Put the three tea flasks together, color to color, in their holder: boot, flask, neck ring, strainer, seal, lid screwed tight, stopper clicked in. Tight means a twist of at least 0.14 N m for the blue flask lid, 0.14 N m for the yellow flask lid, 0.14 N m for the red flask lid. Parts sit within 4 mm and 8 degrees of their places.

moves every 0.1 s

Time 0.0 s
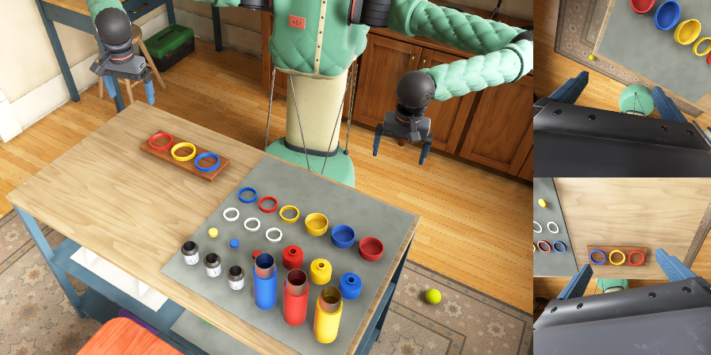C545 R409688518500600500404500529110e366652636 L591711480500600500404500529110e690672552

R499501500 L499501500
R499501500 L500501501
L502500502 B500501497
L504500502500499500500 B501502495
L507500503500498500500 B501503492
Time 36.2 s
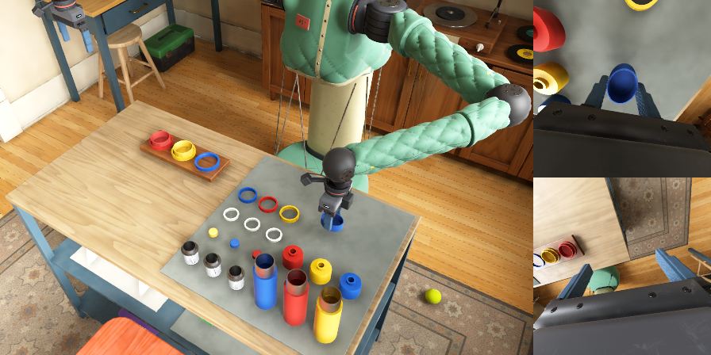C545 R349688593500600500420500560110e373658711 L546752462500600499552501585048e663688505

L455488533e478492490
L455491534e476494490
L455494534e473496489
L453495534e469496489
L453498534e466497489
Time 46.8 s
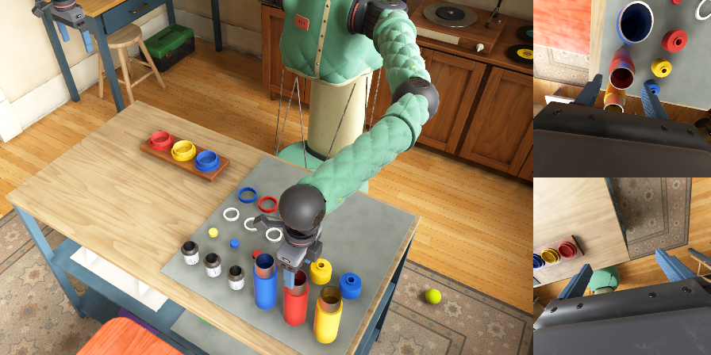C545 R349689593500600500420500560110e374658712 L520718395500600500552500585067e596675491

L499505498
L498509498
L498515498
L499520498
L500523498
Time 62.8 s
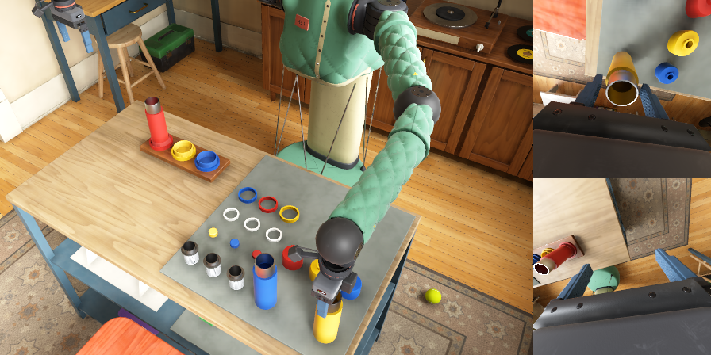C545 R349689593500600500420500560110e374658712 L538729383500600500552500585066e598680491

hold
L499502498500500500470
hold
hold
hold
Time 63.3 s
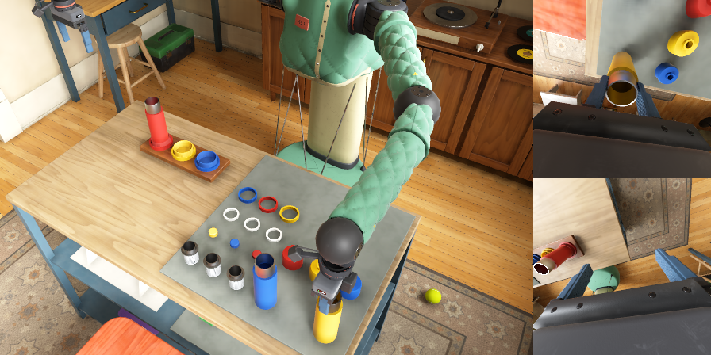C545 R349689593500600500420500560110e374658712 L538729383500600500552500585047e598680491

L500500498
L500495498
L497487502
L492479512
L486474524
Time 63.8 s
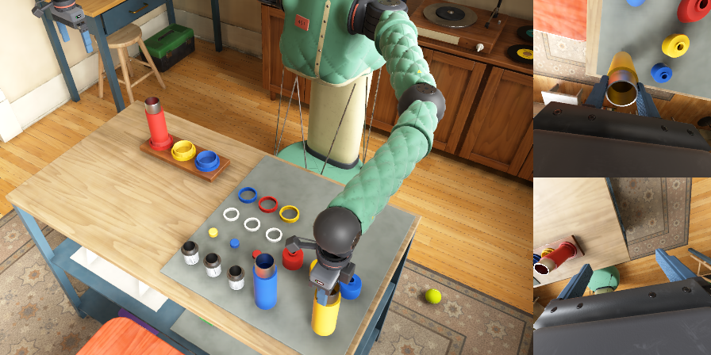C545 R349689593500600500420500560110e374658712 L536722387500600499552500585047e601678491

L480476536
L474481545e536489502
L472487549e532491502
L471490550e526492502
L471494549e520493502
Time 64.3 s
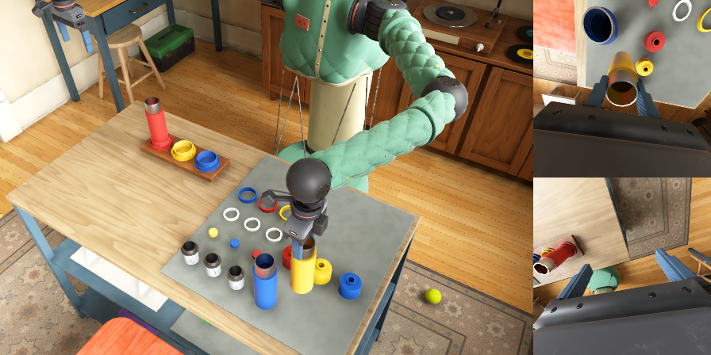C545 R349689593500600500420500560110e374658712 L522713411500600499552501585047e614674492

L470494550e516493502
L470496550e511497501
L470497550e508496501
L469499550e505497501
L468500550e499495500
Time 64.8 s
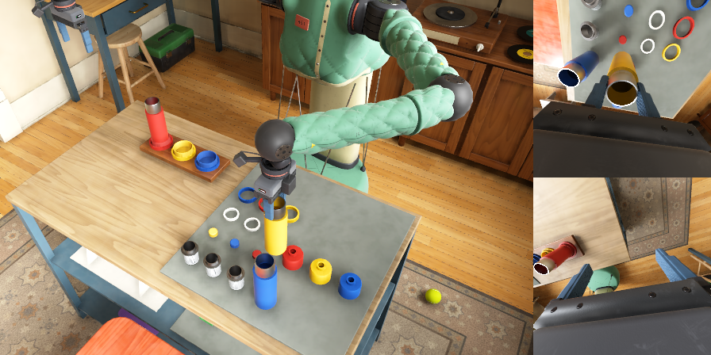C545 R349689593500600500420500560110e374658712 L507710437500600499552501585047e616673492

L467500548e495495500
L465500548e492497500
L465500546e489496500
L465499546e485494500
L465497546e481494500
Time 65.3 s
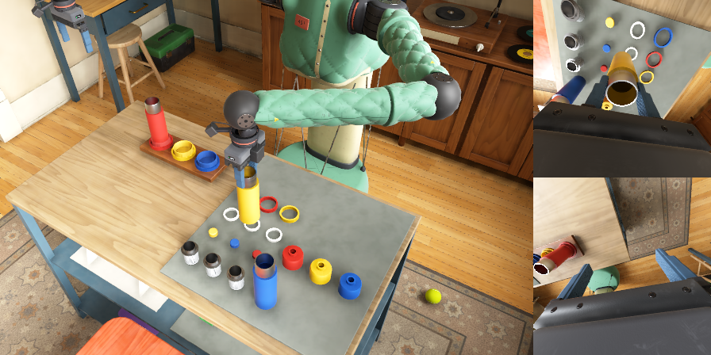C545 R349689593500600500420500560110e373658712 L490710460500600499552500585047e609671491

L466497545e479494500
L466497546e479492501
L466498546e478491502
L467498546e475494502
L467497546e473493503
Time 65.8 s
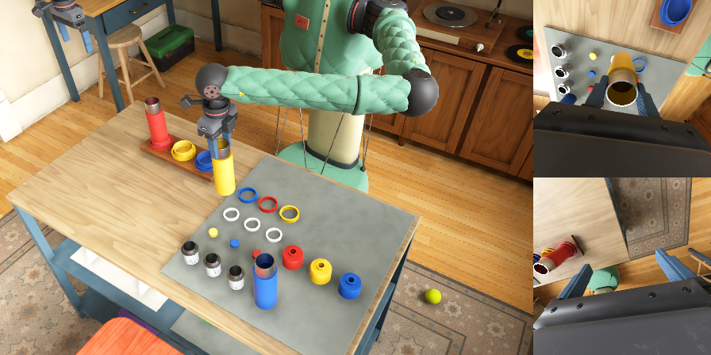C545 R348689594500600500420500560110e374658712 L470707487500600499552500585047e595669492

L467498545e472491504
L467500547e469493505
L467498547e468492506
L468500547e468493507
L467501548e464492509
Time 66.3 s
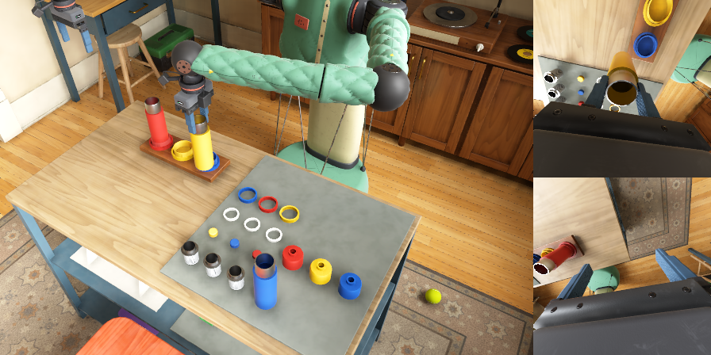C545 R349689594500600500420500560110e374657712 L453706512500600500552500585047e577667494

L468502547e464493510
L468503547e464494511
L470506545e464495512
L472509543e464497513
L476511536e469498512
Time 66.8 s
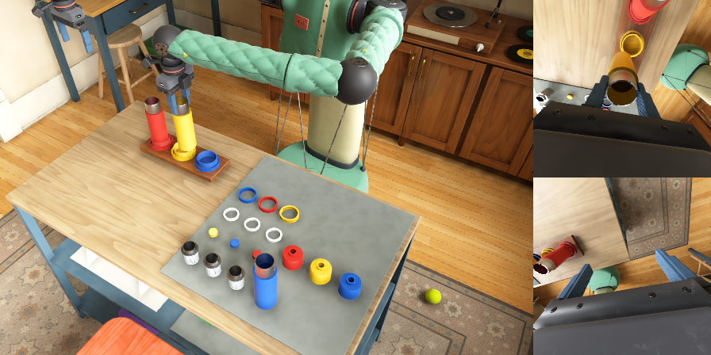C545 R349689594500600500420500560110e374657712 L436708536500600500552500585047e558666500

L481513528e475500510
L487513519e483501507
L493514511e490502504
L496513505
L499511501
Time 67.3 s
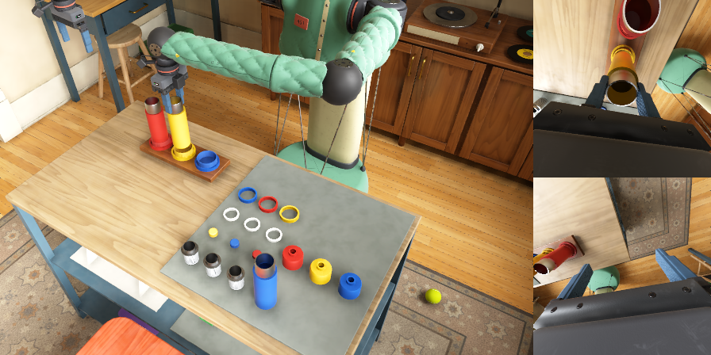C545 R349689593500600500420500560110e374657711 L431715544500600500552500585047e550668503

L500509500
L500506499
L499505499
hold
L500503498
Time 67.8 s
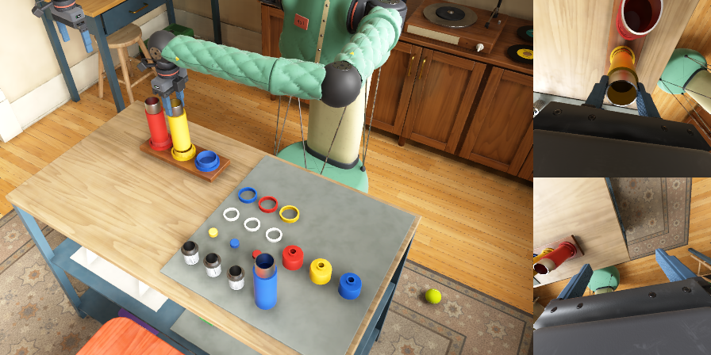C545 R349689594500600500420500560110e374657712 L431717544500600500552500585047e549670503

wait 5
L501500499
hold
hold
L500501499
hold
hold
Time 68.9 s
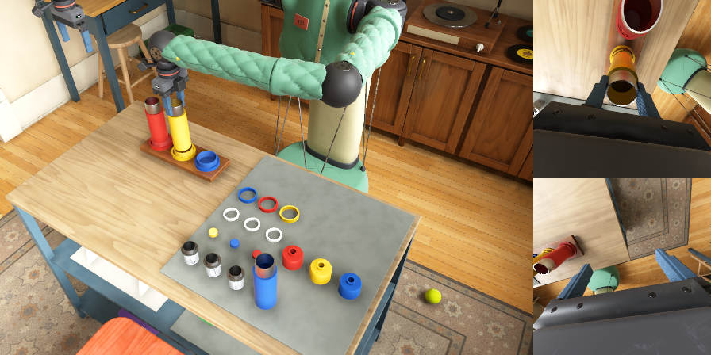C545 R349689593500600500420500560110e374657712 L431717544500600500552500585047e549670503

L500502499
L500503499
L500506499
L500508498
L500513498
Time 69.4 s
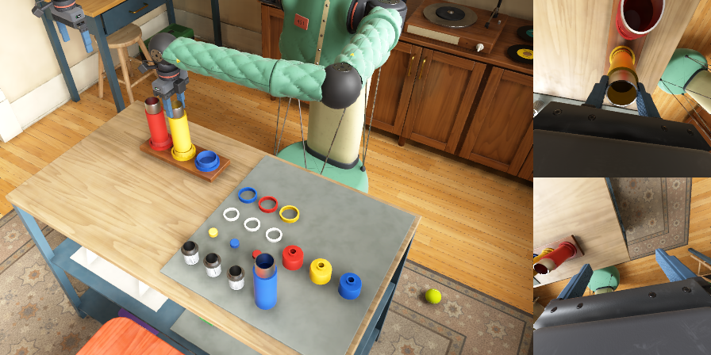C545 R349689594500600500420500560110e374657712 L431719544500600500552500585047e549671502

L500518499
L500517499
L500512499
L500506498
hold
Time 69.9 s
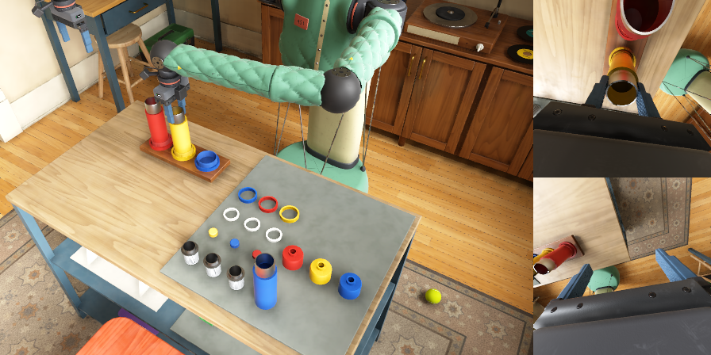C545 R349689594500600500420500560110e374657712 L431724544500600500552500585047e549674502

hold
hold
L500501498
hold
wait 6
L500502499500500500513
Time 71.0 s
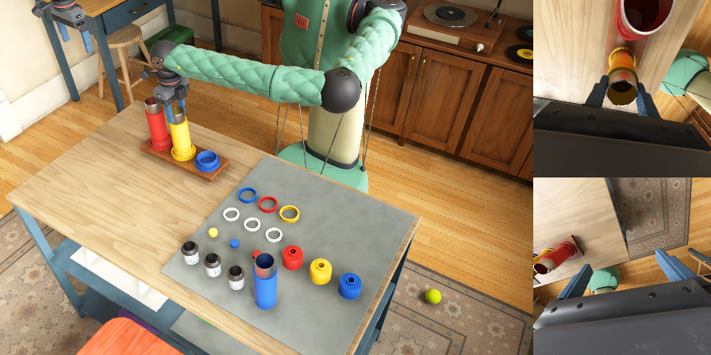C545 R349689594500600500420500560110e374657712 L431724544500600500552500585047e549674502

hold
hold
hold
L500501498
L500497498
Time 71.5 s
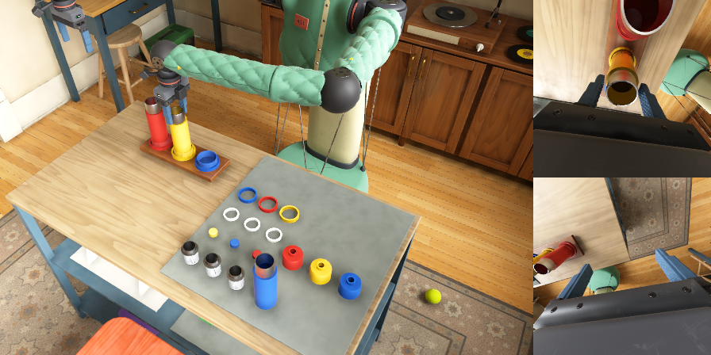C545 R349689593500600500420500560110e373657712 L431724544500600500552500585060e549674502

L501492499
L501482498
L502472494500500500506
L508469482
L516475468e522484493
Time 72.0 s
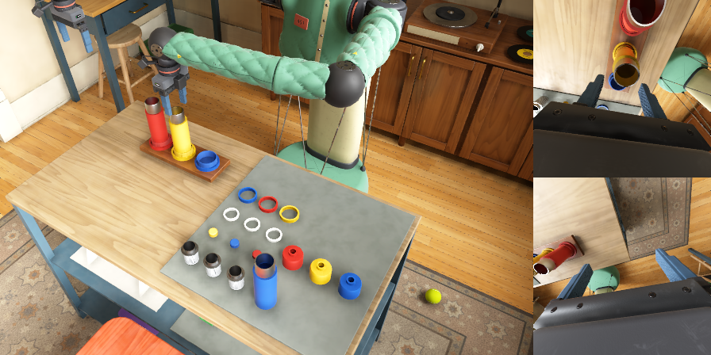C545 R349689594500600500420500560110e374657711 L433712540500600499552500585066e551670502

L521482455501500500500e530487490
L524487450e531490490
L525493447e532493490
L525496447
L525498448
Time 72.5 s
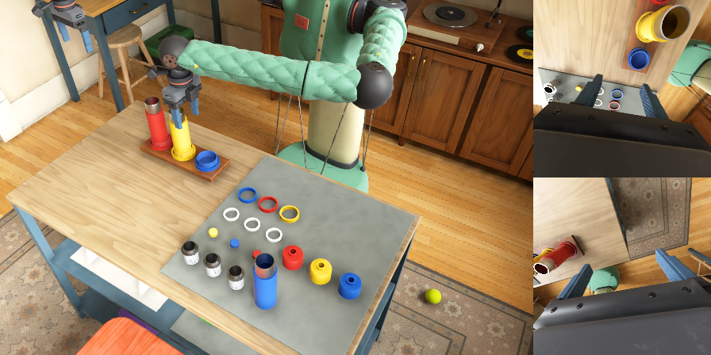C545 R349688593500600500420500560110e374657712 L445706517500600500552500585066e567667497

L525499447
L525501447e531499493
L525503447e530498494
L525504448e528499495
L526504446e527499496
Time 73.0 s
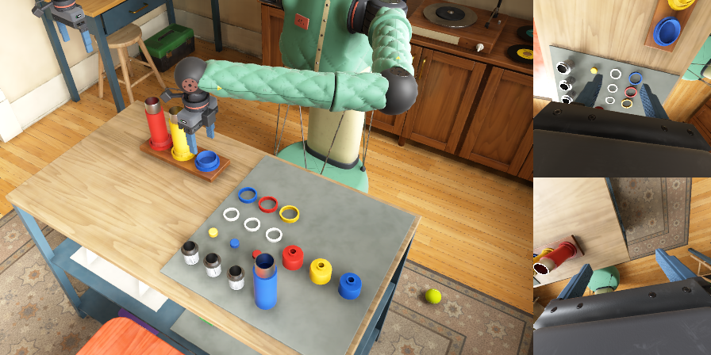C545 R349689594500600500420500560110e373657712 L460706488500600501552500585066e582669493

L525503447e526498497
L526502445
L525501446
L525500447
L526500446e519496499
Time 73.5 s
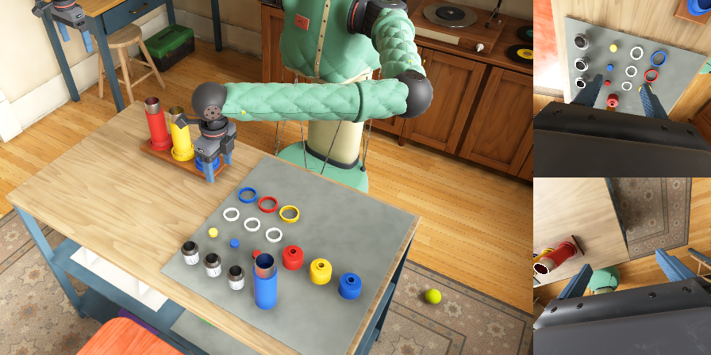C545 R349689593500600500420500560110e374657712 L474706461500600501552499585066e591670492

L526500446e515494499
L526501446e513497499
L525503448e510499499
L525504447e509498500
L525505446e505496500
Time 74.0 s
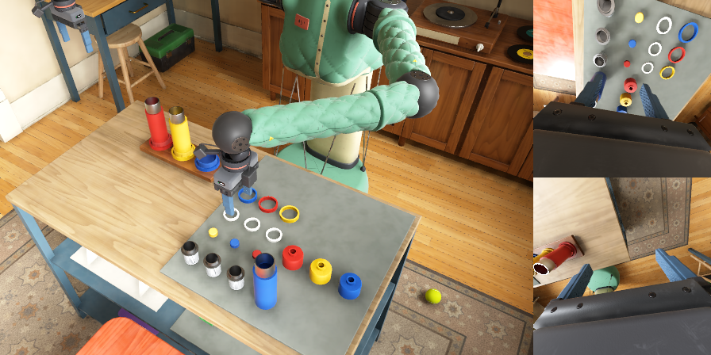C545 R349689593500600500420500560110e373657712 L488706434500600501552499585066e595670492

L525508448
L525510448
L521512455
L518513461
L512514470
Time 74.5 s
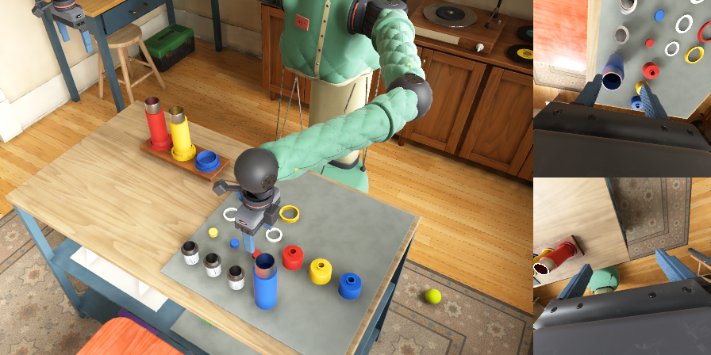C545 R349689593500600500420500560110e374658712 L499711411500600501552499585066e591672492

L509514478
L506514485e506499500
L504513490
L502511494
L500510497
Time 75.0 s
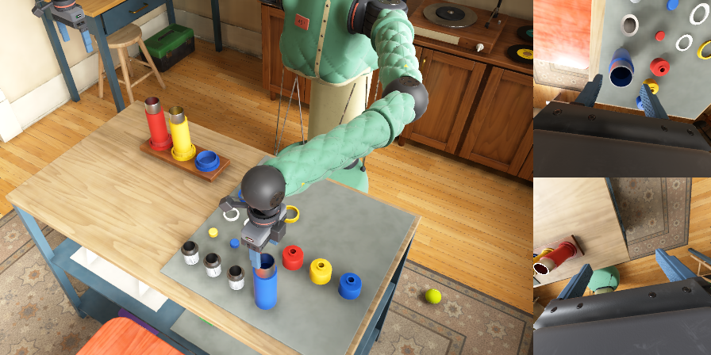C545 R349689594500600500420500560110e374657712 L502716406500600500552500585066e589674492

L499508498
L499506498
L500505498
hold
hold
L500503498
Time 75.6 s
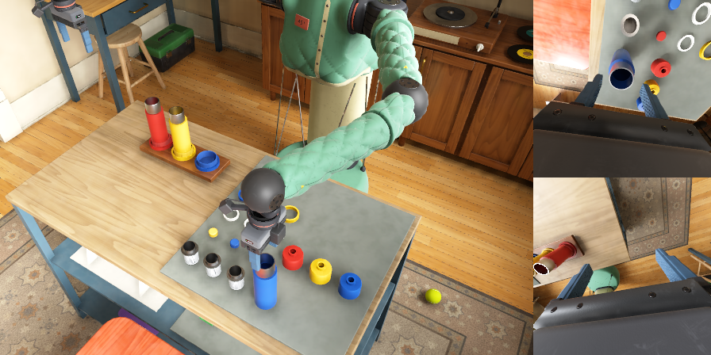C545 R349689594500600500420500560110e374657712 L502718406500600500552500585066e589675492

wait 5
L500503498
hold
hold
hold
L499507498
L499513497
L499522498
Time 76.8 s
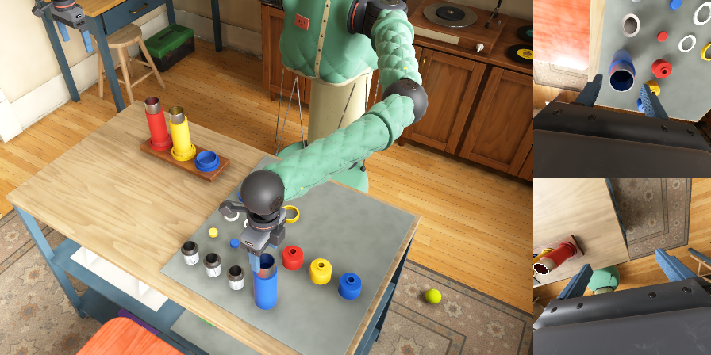C545 R349689594500600500420500560110e374657712 L501720406500600500552500585066e589676492

L500528498
L500526498
L500518498
L500509498
hold
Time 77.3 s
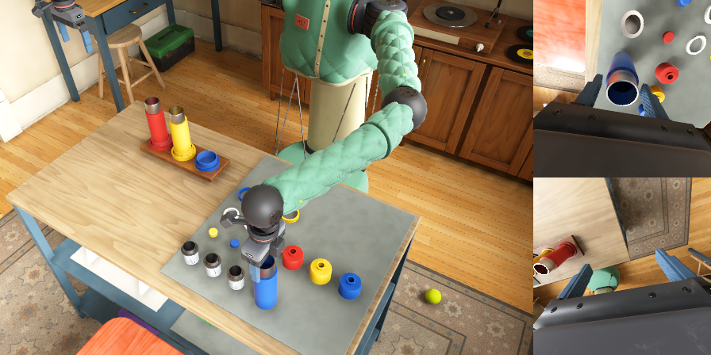C545 R349689593500600500420500560110e374657712 L501729406500600500552500585066e590681491

hold
L500502499500500500470
hold
hold
hold
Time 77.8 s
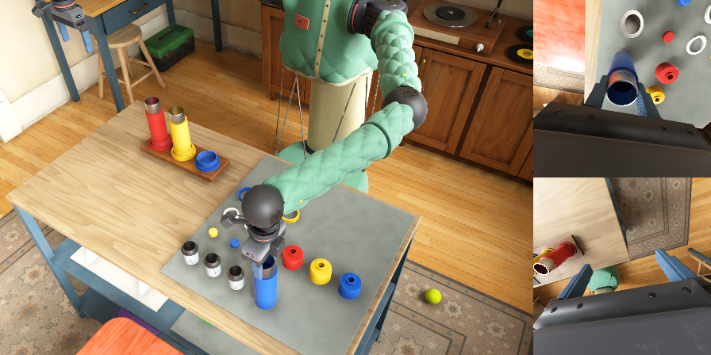C545 R349689593500600500420500560110e374657712 L502729406500600500552500585047e590681491

L500502498
L500497498
L500491500
L500481508e518484500
L501475518
L500474533
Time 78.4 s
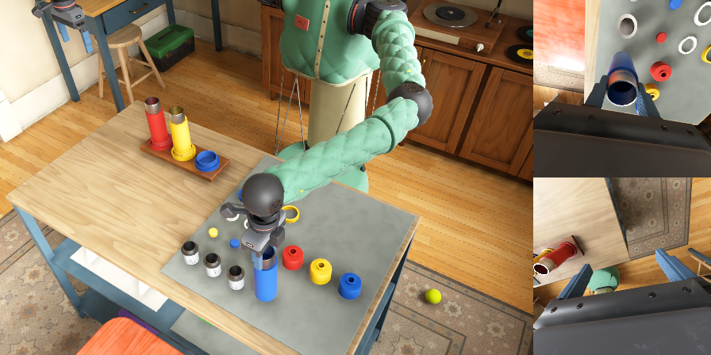C545 R349689593500600500420500560110e374658712 L502723408500600500552500585047e594677491

L498480545
L493487551
L487492552e526491501
L481496551
L478496552
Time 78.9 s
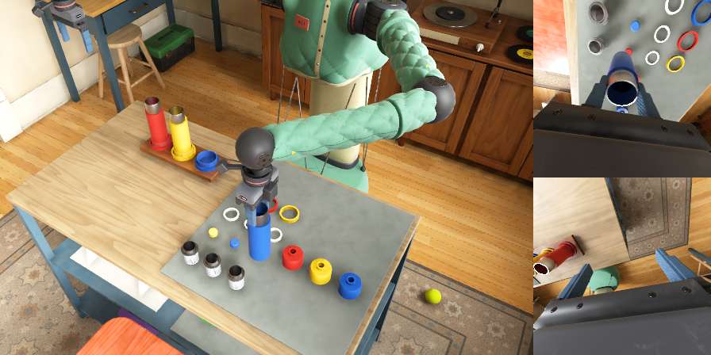C545 R349689594500600500420500560110e374658712 L497714435500600499552501585047e606674491

L476497551
L475496551e501493501
L475496550e498491501
L475495550e495492501
L475495550e492493501
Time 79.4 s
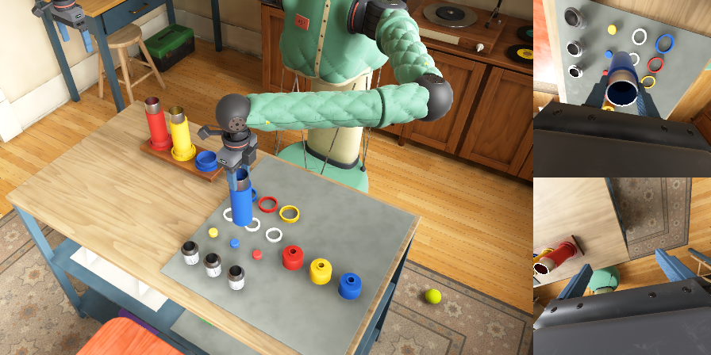C545 R349688594500600500420500560110e373657712 L484711462500600500552500585047e603672491

L475496550e489494501
L476496548e487494501
L476496551e484494501
L477497550e483492502
L477497550e480491503
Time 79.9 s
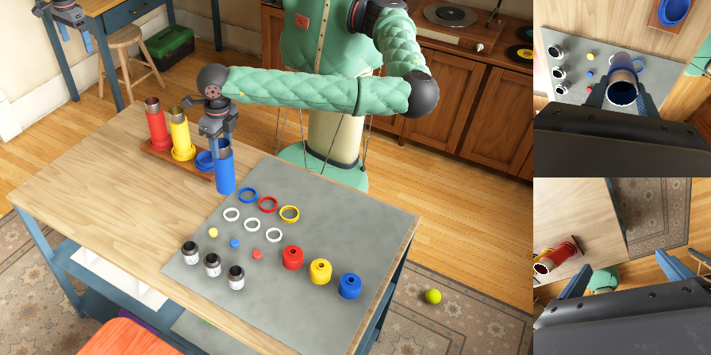C545 R349689593500600500420500560110e373657712 L471708489500600500552500585047e594670492

L478498549e480493503
L477499551e478494503
L478501551e476493504
L479504549e474494505
L481506545e476496505
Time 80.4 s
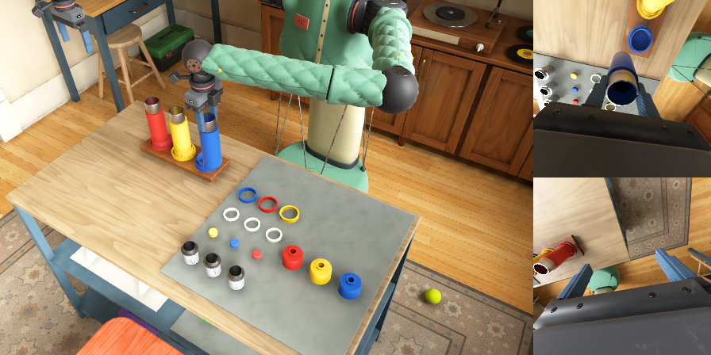C545 R349689594500600500420500560110e373657712 L459708516500600500552500585047e581668494

L483508539e477497505
L488512529e483499504
L491514521
L496513511
L498513506
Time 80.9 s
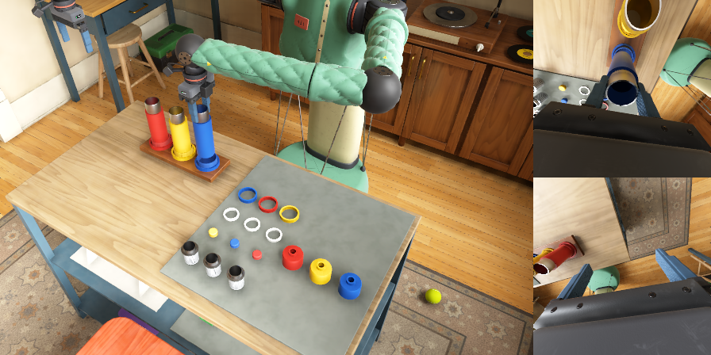C545 R349689593500600500420500560110e374657711 L453713530500600500552500585047e572670495

L499511501
L499509499
L499506499
L500505499
L500504499
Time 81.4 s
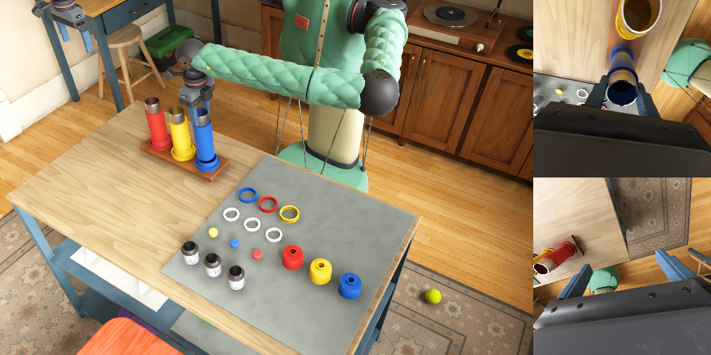C545 R349689594500600500420500560110e374657712 L452717531500600500552500585047e572672495

L500503498
hold
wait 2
L500503499
L501504499
L501506499
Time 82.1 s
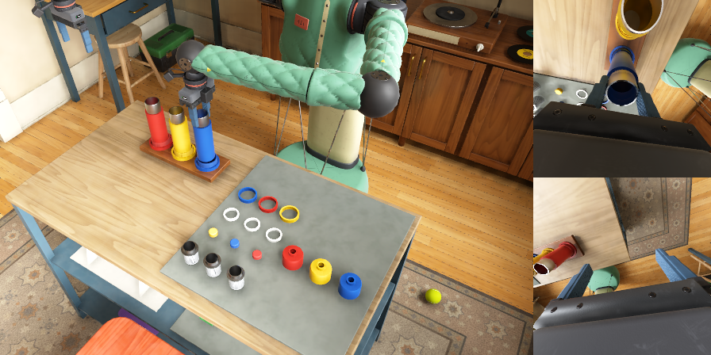C545 R349689594500600500420500560110e374657712 L452718531500600500552500585047e572672495

L500509498
L500514499
L500518499
L500515499
L500510498
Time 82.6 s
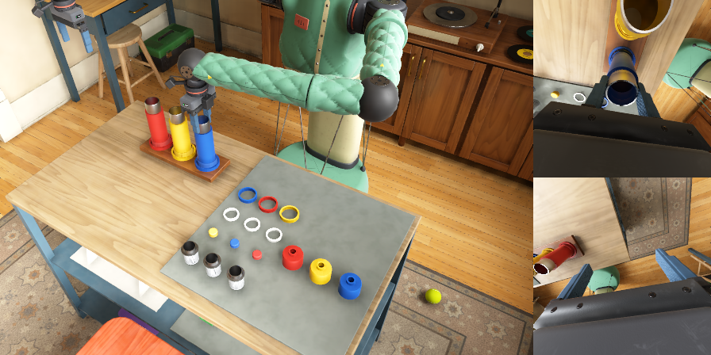C545 R349689593500600500420500560110e373657712 L453724531500600500552500585047e572676495

L500505499
L500504499
hold
hold
L500501498
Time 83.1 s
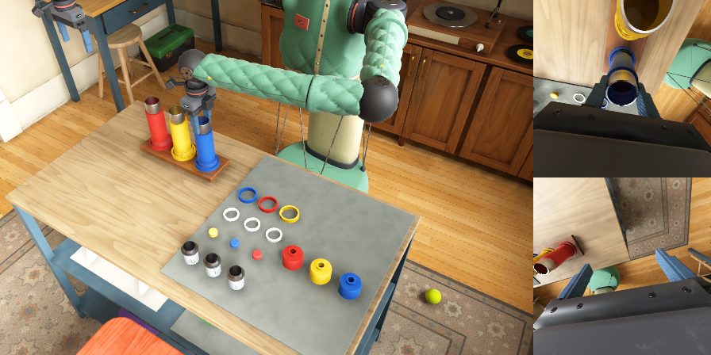C545 R349689594500600500420500560110e373657711 L452725531500600500552500585047e572676495

hold
hold
hold
L500502499500500500513
hold
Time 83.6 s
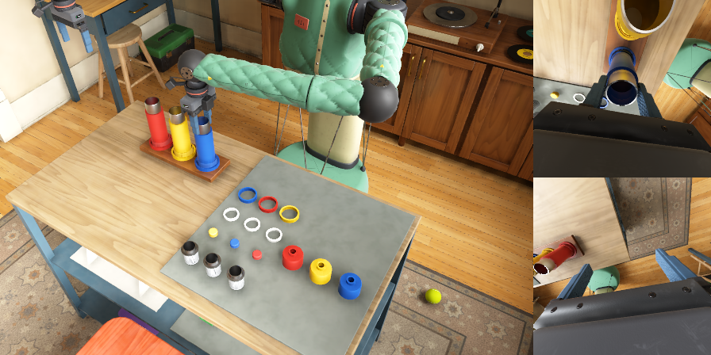C545 R349689594500600500420500560110e374657712 L452725531500600500552500585060e572676494

hold
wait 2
L500499499
L500495499
L501485498
L502475497
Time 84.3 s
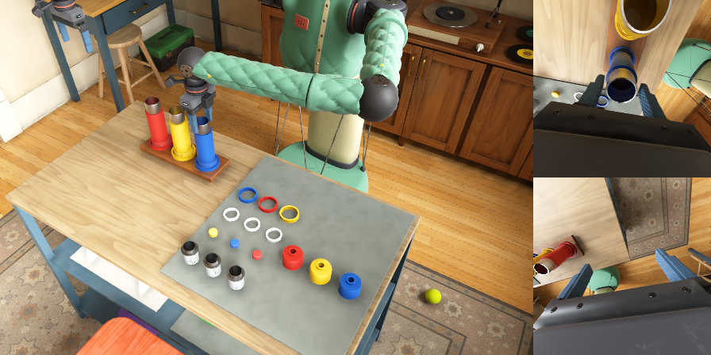C545 R349689593500600500420500560110e373657712 L453721531500600500552500585060e572675495

L509475491
L518481483500500500513
L528496473e533493494
L535509467e541498493
L537521466
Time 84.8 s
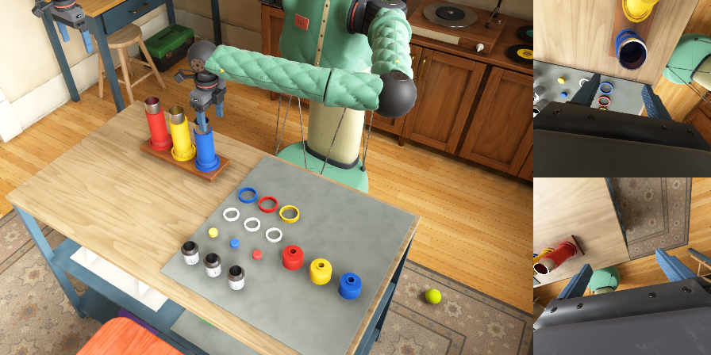C545 R349689593500600500420500560110e374657711 L463715522500600500552500585073e584672493

L537527466
L534532468
L532534468
L531535469e538511499
L533536469e539510500
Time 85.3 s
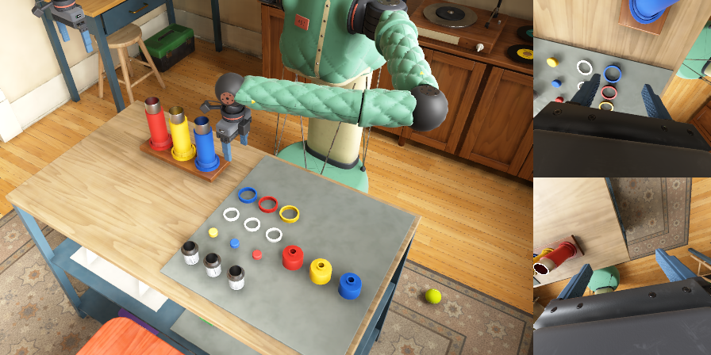C545 R349689594500600500420500560110e374658712 L481730506500600500552500585073e605681491

L532534470e537512501
L533535469e538512502
L532537470e536511503
L529536472
L523533477
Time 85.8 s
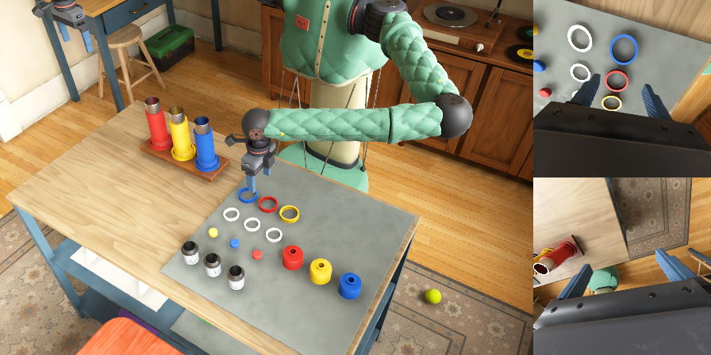C545 R349689594500600500420500560110e374658712 L497746493500600500552500585073e622688492

L517531483
L510525490
L504517495
L501511498
L500508499
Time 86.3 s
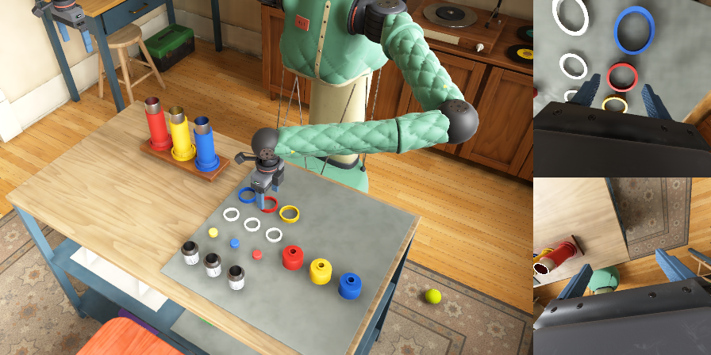C545 R349689594500600500420500560110e374658712 L503758487500600500552500585073e626693493

hold
hold
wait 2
L499506499
L499511500
L499515499
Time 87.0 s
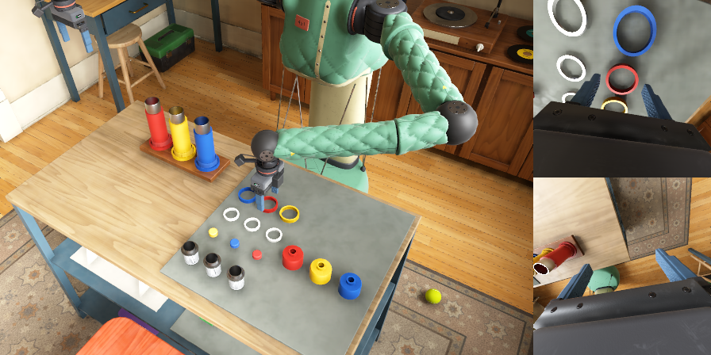C545 R349689594500600500420500560110e374658712 L503760487500600500552500585073e626694493

L500516499
L501513499e505500501
L501509499e506498501
Le505497501
hold
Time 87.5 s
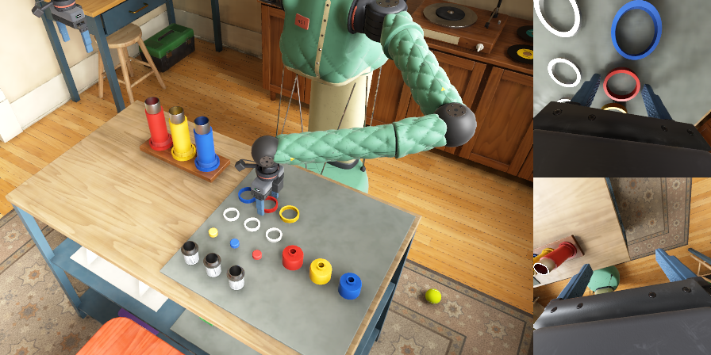C545 R349689594500600500420500560110e373657712 L503765487500600500552500585073e626695493

hold
L500503498500500500477
hold
hold
L500501499
